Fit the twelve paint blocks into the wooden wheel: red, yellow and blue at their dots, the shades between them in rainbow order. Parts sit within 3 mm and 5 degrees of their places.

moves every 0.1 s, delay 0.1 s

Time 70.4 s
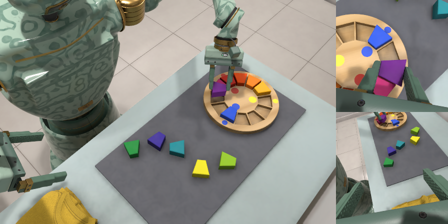C556 R439654325564563544559496419110e356674302 L543695404497587451400501508043e531649501

hold
L499500500
hold
hold
L500503500
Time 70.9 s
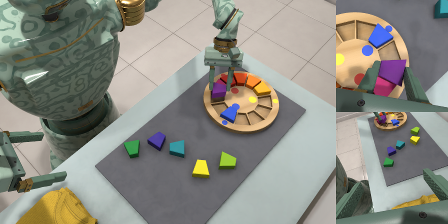C556 R439654325564563544559496419110e356674302 L543695404497587451400501507043e530649502

L500506500
L500510500
L499512501
L499512501
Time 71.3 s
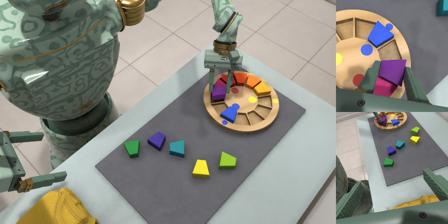C556 R439654325564563544559496419110e356674302 L543699404497587451400501507043e530649501

L500510500
L500509500
L500508501500499500500
hold
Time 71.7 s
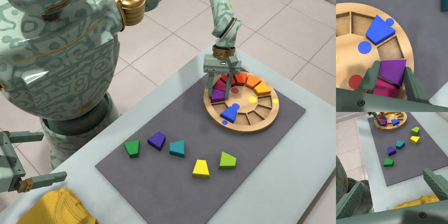C556 R439654325564563544559496419110e356674302 L543704404497587451400501507043e531650501

hold
L499500500
hold
L500500500500500500517
hold
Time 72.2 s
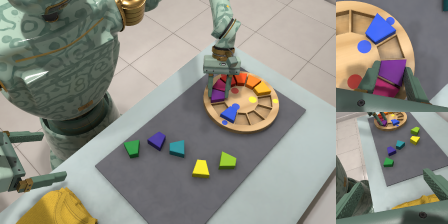C556 R439654325564563544559496419110e356674302 L543704404498587451400501506044e530650501

hold
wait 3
L499496501
L499491500501500500500
L499483499504500499500
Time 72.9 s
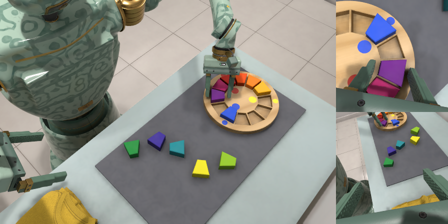C556 R439654325564563544559496419110e356674302 L543704404498587451400501506060e530650501

L496478496506500499496
L490481488508499500500
L484489479509499500500
L478496470509499499500e527502452
